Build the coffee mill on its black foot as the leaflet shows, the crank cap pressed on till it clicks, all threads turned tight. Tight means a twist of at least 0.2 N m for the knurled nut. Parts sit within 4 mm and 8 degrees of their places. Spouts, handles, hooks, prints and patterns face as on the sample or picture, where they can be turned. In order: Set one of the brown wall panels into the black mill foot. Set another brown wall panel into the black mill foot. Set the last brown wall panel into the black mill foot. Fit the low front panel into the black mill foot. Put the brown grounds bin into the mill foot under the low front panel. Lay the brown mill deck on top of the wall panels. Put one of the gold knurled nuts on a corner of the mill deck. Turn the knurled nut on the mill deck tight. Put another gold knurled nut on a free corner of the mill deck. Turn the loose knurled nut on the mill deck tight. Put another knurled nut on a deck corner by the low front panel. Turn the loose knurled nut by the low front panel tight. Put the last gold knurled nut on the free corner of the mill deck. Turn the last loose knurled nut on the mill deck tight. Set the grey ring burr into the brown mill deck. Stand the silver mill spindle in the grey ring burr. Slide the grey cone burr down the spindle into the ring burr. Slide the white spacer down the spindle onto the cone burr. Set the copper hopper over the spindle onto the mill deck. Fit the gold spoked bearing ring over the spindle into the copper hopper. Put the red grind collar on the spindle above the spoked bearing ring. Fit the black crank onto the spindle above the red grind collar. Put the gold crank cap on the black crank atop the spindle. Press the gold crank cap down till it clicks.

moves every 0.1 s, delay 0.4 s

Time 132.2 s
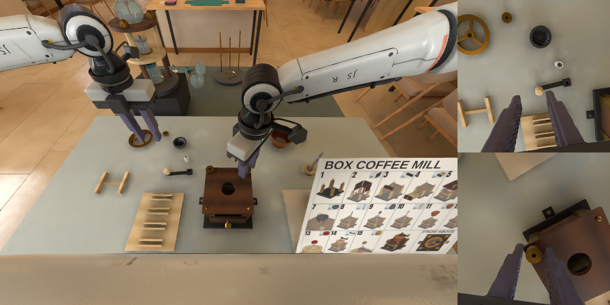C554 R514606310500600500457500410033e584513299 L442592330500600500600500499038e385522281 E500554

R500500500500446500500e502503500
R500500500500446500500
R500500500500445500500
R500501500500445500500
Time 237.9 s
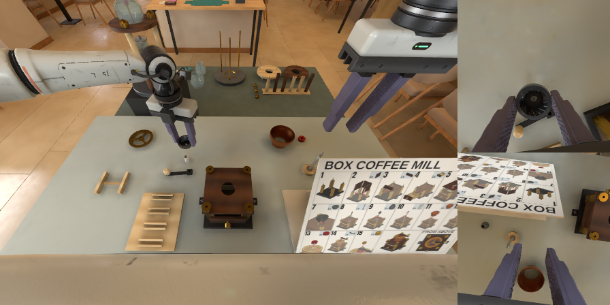C554 R558561310500600500400500503037e620509271 L465608338500600501597500474053e404526296 E500554

L530483465
L531491464
L532497463
L532504463
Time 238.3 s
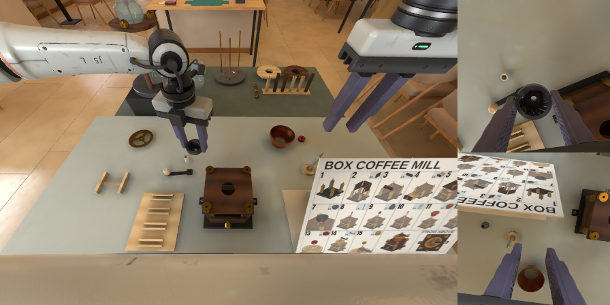C554 R557561310500600500400500503037e620509271 L477597323500600500596500474053e407519297 E500554

L531508464
L526511468500499500500e526500507
L520512475e522500505
L511507487
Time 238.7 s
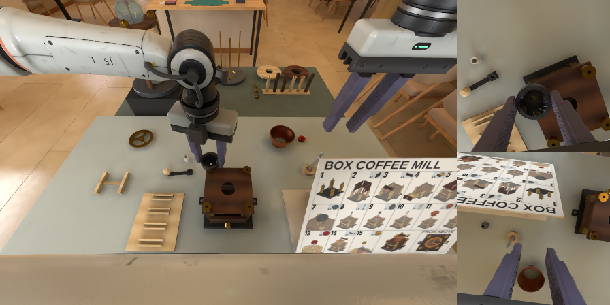C554 R557561310500600500400500503037e620509271 L491596307500600500597500474053e417517300 E500554

L503502496
L500500500
hold
R500500500
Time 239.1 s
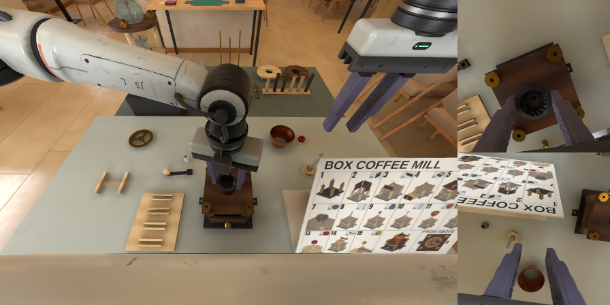C554 R557561310500600500400500503037e620509271 L500600296500600501597501475053e427517302 E500554

L500503501499501500500
L499507501
L499507501
L500506500
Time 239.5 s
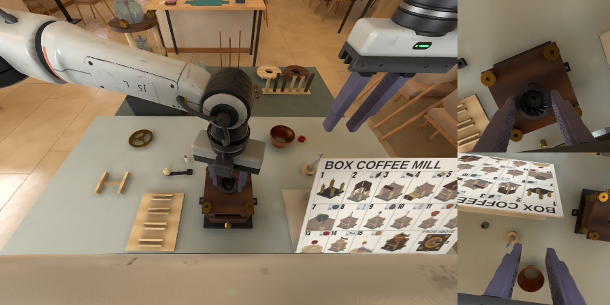C554 R557561310500600500400500503037e620509271 L500600296500600500597500475053e427517302 E500554

L500506500
L500505500
L500503500
hold
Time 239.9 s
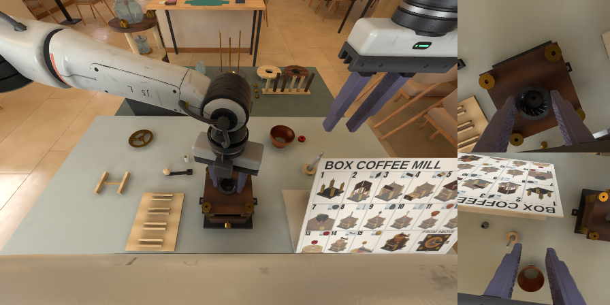C554 R557561310500600500400500503037e620509271 L500603296500600499597500474053e427519303 E500554

hold
hold
L500502500
L500506500500500500519
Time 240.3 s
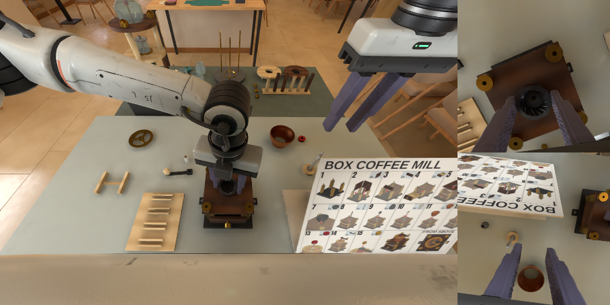C554 R557561310500600500400500503037e620509271 L500605296500600499597500474053e427520303 E500554

L500505500
L500502500
hold
hold
hold
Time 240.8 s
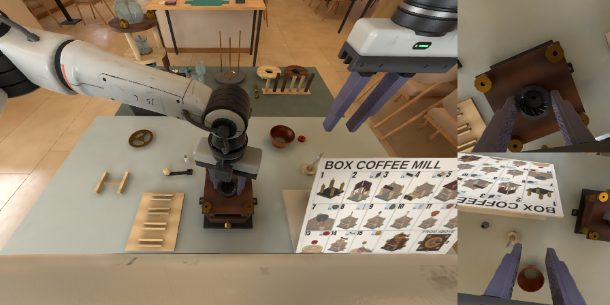C554 R557561310500600500400500503037e620509271 L500607296500600499597500474053e427521303 E500554

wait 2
R505511505500500500488 L499488500
R511522510 L495476503
R516531513 L481475511
R518536515500499500500 L467480519
R518537516e507514496 L458488524
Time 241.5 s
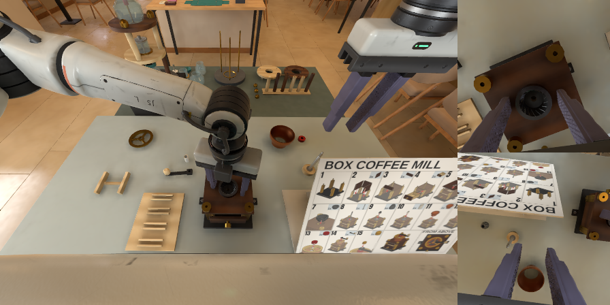C554 R558561311500600500400500503037e620510271 L500606296500600499597500474072e427520303 E500554

R519537516e506512496 L455494526
R519537516 L454496526
R518537515500499500500 L454496526
R515532513 L454497527e468500480
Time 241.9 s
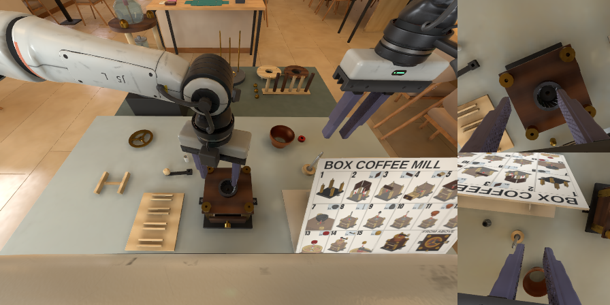C554 R565576317500600500400500502025e624517270 L489596302500600500597500474072e412517298 E500554

R512525511 L454497527
R508513506 L454495527
R503504501 L455496526501499501500
L460497523
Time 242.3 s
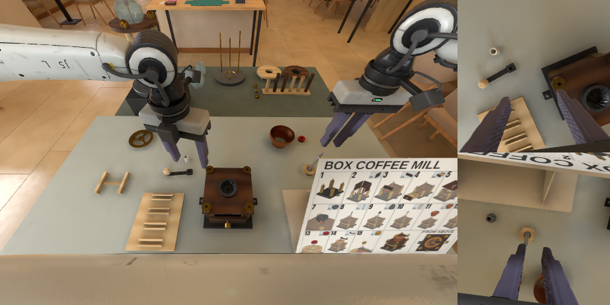C554 R573592323499600499400499501025e625523270 L469594314501600499596499474072e396518290 E500554

L467498518
L482499511
hold
L500499500
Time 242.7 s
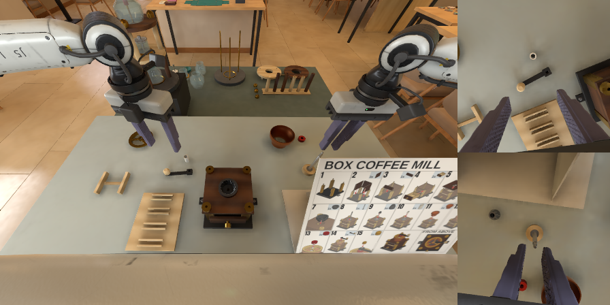C554 R576597326499600499400499501025e625524269 L449593326501600500597499475072e386520282 E500554

hold
hold
hold
R498512501
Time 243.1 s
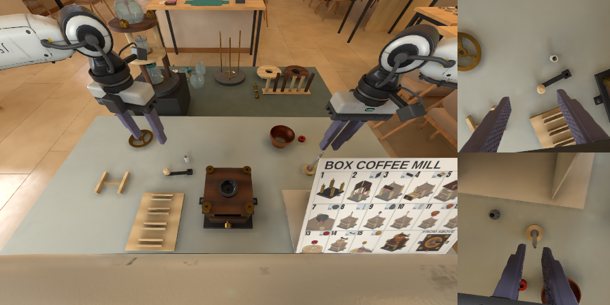C554 R576597326500600500400500501025e625524269 L442592330500600500597500475072e385521281 E500554

R497523501501499499500
R498526500
R499522500500500500500
R500513500
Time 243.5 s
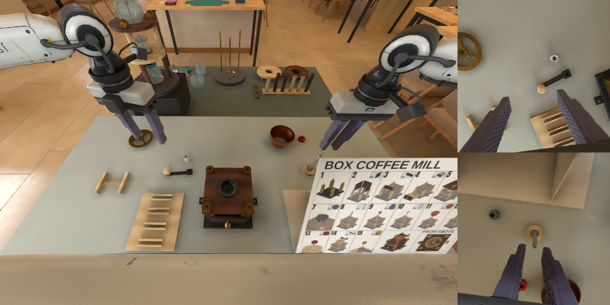C554 R575599326500600500400500501025e625525270 L442592330500600500597500475072e385520281 E500554

hold
hold
R500500500500500500474
hold
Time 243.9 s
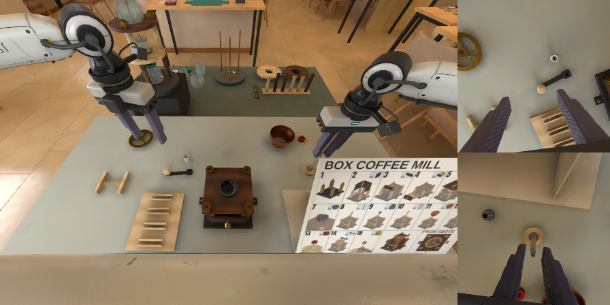C554 R575608326500600500400500500025e624528271 L442592330500600500597500475072e385520281 E500554

hold
hold
hold
hold
hold
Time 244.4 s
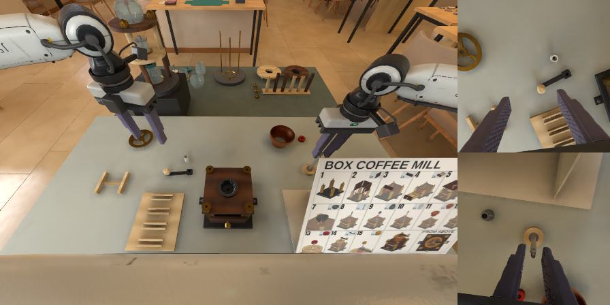C554 R575608326500600500400500500013e624528271 L442592330500600500597500475072e385520281 E500554

hold
R499488499
R495476498e500490499
R483470494e497487503
R470470489500500500500e492484508
R462473486
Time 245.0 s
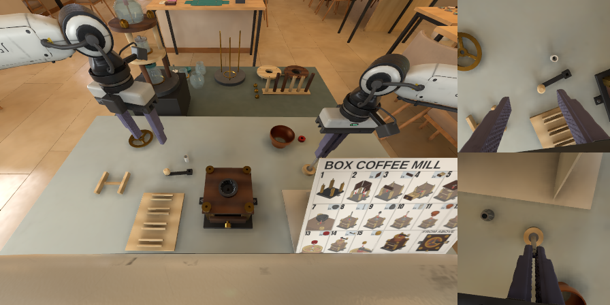C554 R575606326500600500400500500006e625527271 L442592330500600500597500475072e385520281 E500554

R458477484
R456479483
R457479483
R457479484
